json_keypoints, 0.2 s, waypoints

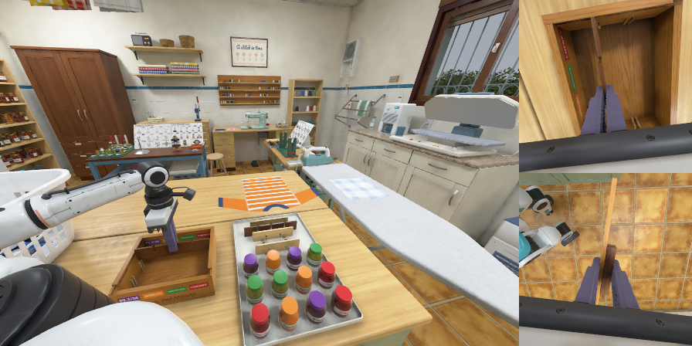R 339 -300 296, 0 0 -100, 73 -69 0, 19. L 223 555 91, 0 0 -100, -54 -84 0, 4. Base. Head 46 25. Camera 134 66 540, 63 65 -42, 72 -70 0
{"right": {"points": [338.7, -299.6, 416.0, 324.4, -286.8, 295.9, 353.0, -313.7, 296.0]}, "left": {"points": [222.6, 555.3, 210.6, 216.0, 545.4, 90.6, 229.1, 565.6, 90.6]}, "base": [0.0, 0.0, 0.000], "head": [0.798, 0.429]}

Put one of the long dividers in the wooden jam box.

{"right": {"points": [338.6, -299.4, 416.4, 331.4, -293.2, 296.4, 345.9, -307.0, 296.5]}, "left": {"points": [222.2, 555.6, 199.6, 217.1, 547.1, 79.6, 228.0, 563.9, 79.6]}, "head": [0.795, 0.430]}
